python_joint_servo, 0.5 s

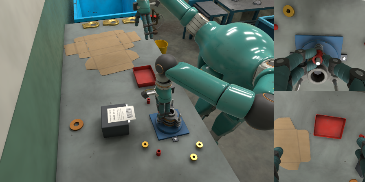R joints 150 87 -85 107 126 -109 -33, 400 -258 272, 0 0 -100, 0 100 0, 126, tips 0 -75 146, 12 74 147, -12 74 147. L joints 126 62 -81 103 -73 90 -31, 489 117 102, 1 1 -100, -18 -98 -1, 7, tips 0 12 145, 12 -13 147, -12 -11 146. Torso joints 386. Base. Camera 772 549 715, -27 -66 -70, -92 40 -1
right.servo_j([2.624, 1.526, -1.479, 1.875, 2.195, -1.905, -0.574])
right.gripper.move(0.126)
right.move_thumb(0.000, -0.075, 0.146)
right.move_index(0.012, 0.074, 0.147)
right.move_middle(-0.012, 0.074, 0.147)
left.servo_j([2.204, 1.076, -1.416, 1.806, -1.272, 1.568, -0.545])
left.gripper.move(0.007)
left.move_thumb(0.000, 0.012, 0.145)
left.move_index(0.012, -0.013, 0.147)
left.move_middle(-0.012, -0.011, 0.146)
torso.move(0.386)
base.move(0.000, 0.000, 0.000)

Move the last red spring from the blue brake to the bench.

left.servo_j([2.228, 1.077, -1.400, 1.788, -1.249, 1.600, -0.552])
left.gripper.move(0.000)
left.move_thumb(0.000, 0.005, 0.142)
left.move_index(0.012, -0.007, 0.144)
left.move_middle(-0.012, -0.005, 0.144)
